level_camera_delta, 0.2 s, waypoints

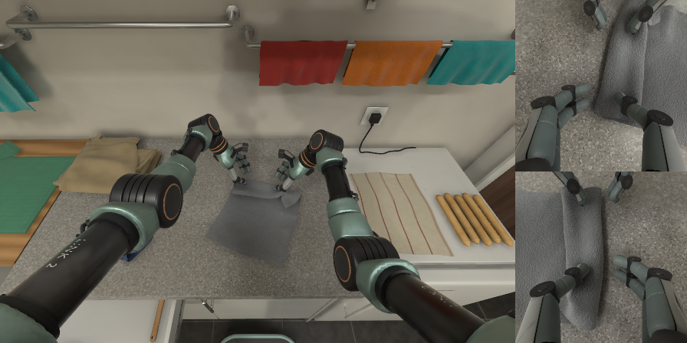R 75 648 486, -49 87 10, 23 2 97, 35, tips 0 -26 146, 12 25 147, -12 26 147. L -47 649 515, 47 88 -5, -7 -2 -100, 34, tips 0 26 145, 12 -25 147, -12 -25 146. Base. Head 0 50. Camera 837, 0 77 64, 100 0 0

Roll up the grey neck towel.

R500511500500501500501t500500500i500500500m500500500 L500511501500500500502t500501500i500499500m500499500 B500500500
